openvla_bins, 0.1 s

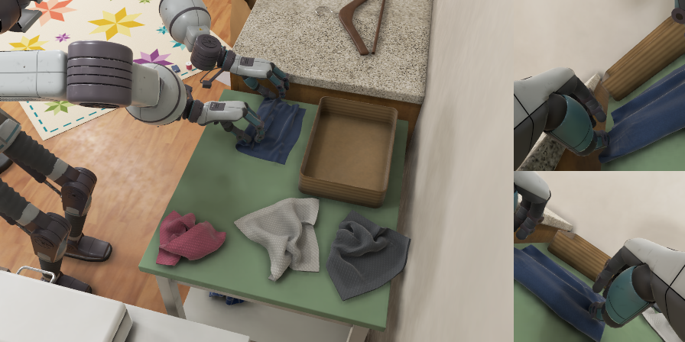R -14 -103 1449, 56 59 58, 82 -29 -49, 17, tips 21 39 153, 30 77 154, 6 76 154. L 61 -245 1575, 57 52 64, -81 19 56, 16, tips 21 -40 153, 30 -76 154, 6 -77 155. Camera 1079, -1 -65 -76

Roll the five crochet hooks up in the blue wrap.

128 128 128 128 128 128 35 128 128 128 128 127 128 128 128 128 128 128 128 128 128 128 36 128 128 128 128 128 128 128 128 128
